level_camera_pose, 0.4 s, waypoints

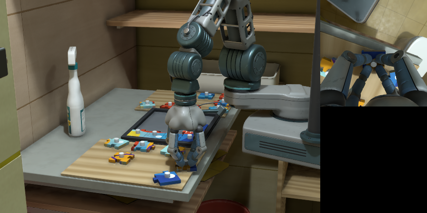R 62 577 1351, 1 100 0, -67 1 -74, 19, tips 0 -19 158, 19 0 158, 0 19 158, -19 0 158. Base. Camera 614, 0 30 95, 100 2 0
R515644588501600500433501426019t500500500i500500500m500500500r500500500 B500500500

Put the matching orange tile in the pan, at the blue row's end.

R515645588501600500433501426010t500503500i492500500m500495500r506500500
